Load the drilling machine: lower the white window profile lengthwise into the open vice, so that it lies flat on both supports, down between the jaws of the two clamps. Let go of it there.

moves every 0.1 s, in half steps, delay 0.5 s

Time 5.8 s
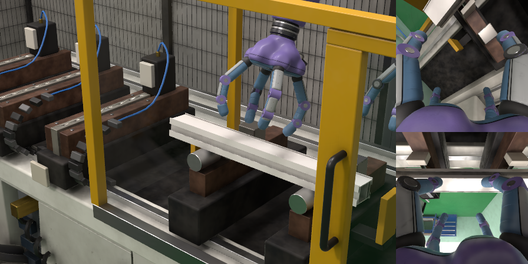C525 R529643573470589465512467406125t500428679i572500678m500572679r428500679 L610641563480595477422498562195t500610679i610500679m500390679r390500679

R499556499494500503500
R500562500494500503500
R497558500495500506500t500505500i495500500m500495500r505500500
R500544500495500506500
R500526500t500505500i495500500m500495500r505500500
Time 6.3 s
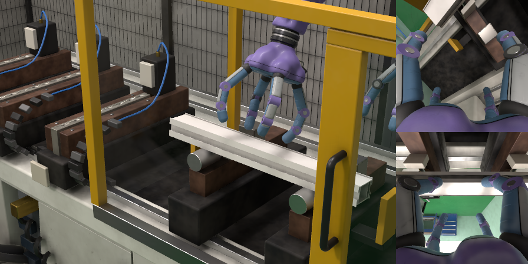C525 R529649573468588464511466407125t500427679i573500679m500572679r427500679 L610641563480595477422498562195t500610679i610500679m500390679r390500679

Ri496500500m500497500r503500500
Rt500507499i490500499m500490499r510500499
Rt500503500i496500500m500496500r504500500
R500500500t500507499i491500499m500491499r509500499
Rt500504501i496500501m500496501r504500501
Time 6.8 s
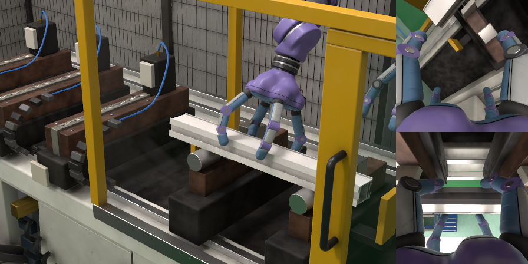C525 R529662573465585461513463408117t500432679i569500679m500568679r431500679 L610641563480595477422498562195t500610679i610500679m500390679r390500679

Ri496500501m500496501r504500501
Rt500499501i502500501m500496501r504500501
Rm500495500r505500500
Rm500495500r505500500
Rm500495500r505500500
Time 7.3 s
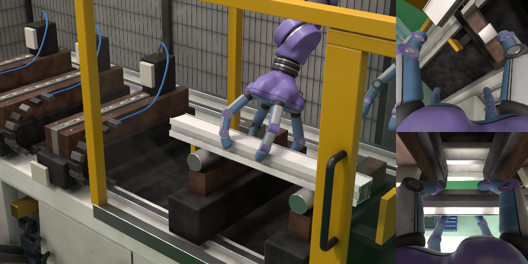C525 R529663573465585460513463408102t500439678i561500678m500560678r440500678 L610641563480595477422498562195t500610679i610500679m500390679r390500679

Rm500495500r505500500
Rt500502499i498501499m500498499r502500499
Rt500507499i490500498m500492498r508500498
Rt500512498i483500497m501486496r514499496
Rt500514497i481500496m501483495r517499495
Ri485502497
